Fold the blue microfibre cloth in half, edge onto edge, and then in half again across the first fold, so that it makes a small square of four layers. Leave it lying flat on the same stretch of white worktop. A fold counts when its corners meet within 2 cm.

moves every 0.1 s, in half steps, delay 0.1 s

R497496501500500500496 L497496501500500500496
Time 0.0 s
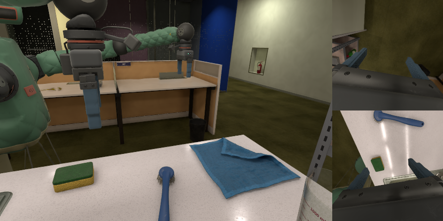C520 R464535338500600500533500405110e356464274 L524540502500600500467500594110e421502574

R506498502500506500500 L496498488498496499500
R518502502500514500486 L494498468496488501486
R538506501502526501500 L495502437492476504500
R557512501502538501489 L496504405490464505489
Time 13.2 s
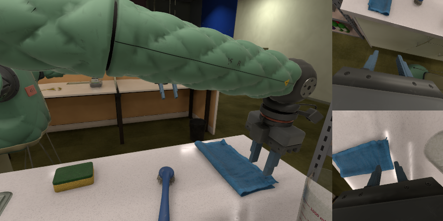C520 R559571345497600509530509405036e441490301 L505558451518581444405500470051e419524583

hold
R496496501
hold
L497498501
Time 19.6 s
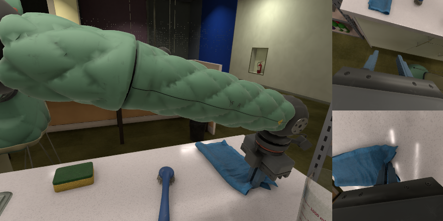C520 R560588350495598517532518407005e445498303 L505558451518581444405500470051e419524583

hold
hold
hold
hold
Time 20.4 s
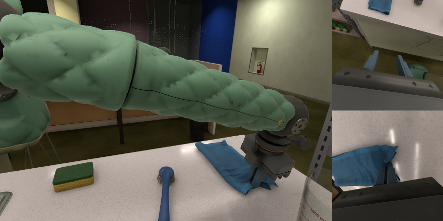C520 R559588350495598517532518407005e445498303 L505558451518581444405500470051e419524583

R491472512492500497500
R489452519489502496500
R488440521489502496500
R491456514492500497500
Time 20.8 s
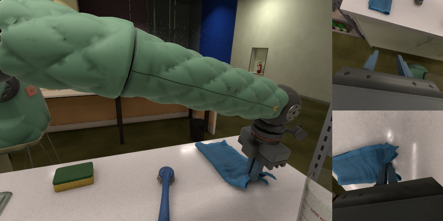C520 R558581353497599510532511406005e443492303 L505558451518581444405500470051e419524583

hold
R498498499499500502500
hold
R497496501
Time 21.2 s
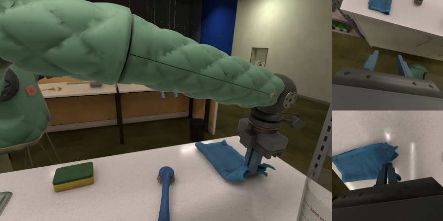C520 R558579353497600509532509406005e444491304 L505558451518581444405500470051e419524583

hold
hold
R495494502
R497494503
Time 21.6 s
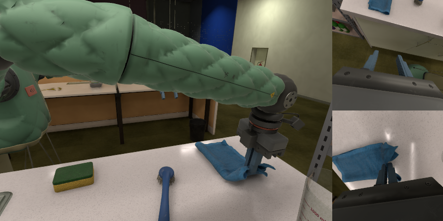C520 R558579353497600509532509406005e444491304 L505558451518581444405500470051e419524583

hold
hold
hold
hold
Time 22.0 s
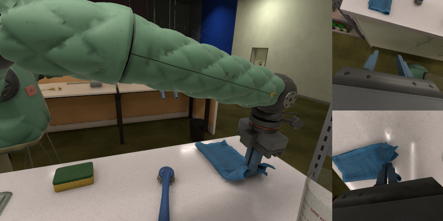C520 R558579354497600509532509406005e444491304 L505558451518581444405500470051e419524583

R490470516492500497500
R484442532485500495500
R478420554479500493500
R472422566476502491500
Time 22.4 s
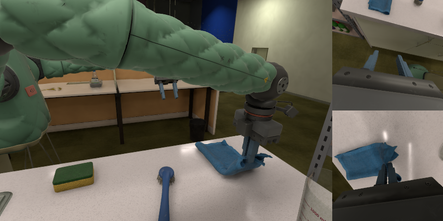C520 R556570359500600500532500405005e442484306 L505558451518581444405500470051e419524583

R469432580472502490500
R467454584471502492500
R470488578475500493500
R474516567479500494500
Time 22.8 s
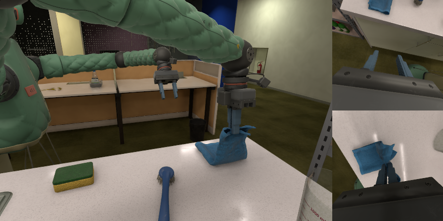C520 R550561376506598481531480407005e444470318 L505558451518581444405500470051e419524583

R484518537487500495500
R491506514
R496496501500500500500
hold
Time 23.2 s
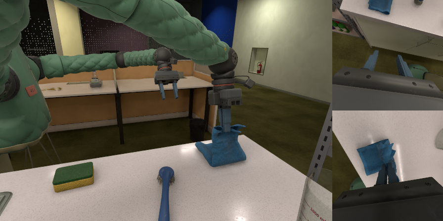C520 R548564381508597475530474408005e446467322 L505558451518581444405500470051e419524583

R497494501 L497496501
hold
hold
R498498499
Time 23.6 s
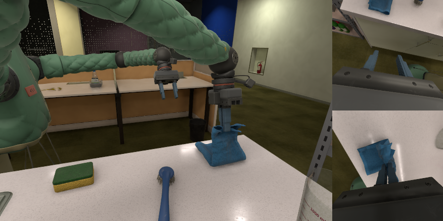C520 R548564381508597475530474408005e446467323 L505558451518581444405500470051e419524583

R498500499 L496496501
hold
L497496503
hold
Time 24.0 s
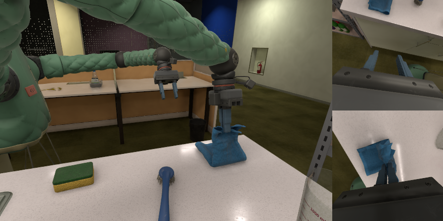C520 R548564381508597475530474408005e446468323 L505558451518581444405500470051e419524583

hold
R493510514494502498500
R487526529489506496500
R482544543482506496500
